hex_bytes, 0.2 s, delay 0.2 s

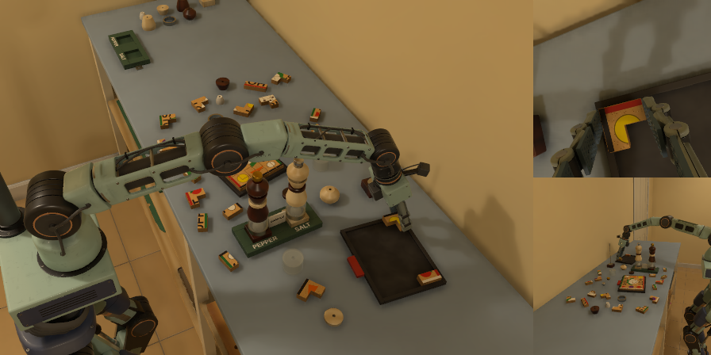R 343 1079 916, 33 94 11, 32 0 -95, 51. Base. Camera 1135, 0 72 70, 100 0 0

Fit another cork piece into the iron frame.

7EB804831800800800AB1800800800
